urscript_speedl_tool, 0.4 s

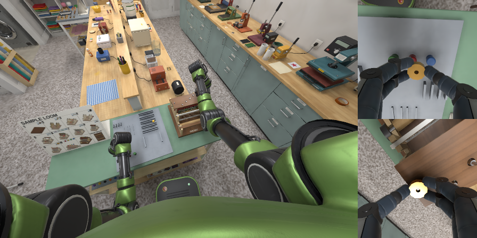R 170 676 623, -2 100 0, -99 -2 16, 16, tips 0 -18 145, 12 16 145, -12 15 145. L -368 819 216, 0 100 -2, -96 -1 -29, 17, tips 0 18 145, 12 -14 146, -12 -18 147. Base. Camera 899, 0 85 52, 100 0 0

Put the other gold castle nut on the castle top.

speedl(in_tool([0.000, 0.000, 0.000, 0.00, 0.00, 0.00]), a=5) # right
rq_move(251) # right
set_thumb([0.000, 0.000, 0.000]) # right
set_index([0.000, 0.000, 0.000]) # right
set_middle([0.000, 0.000, 0.000]) # right
speedl(in_tool([-0.154, -0.200, -0.097, 0.01, 0.00, 0.76]), a=5) # left
rq_move(251) # left
set_thumb([0.000, 0.000, 0.000]) # left
set_index([0.000, 0.000, 0.000]) # left
set_middle([0.000, 0.000, 0.000]) # left
set_base([0.000, 0.000, 0.000])
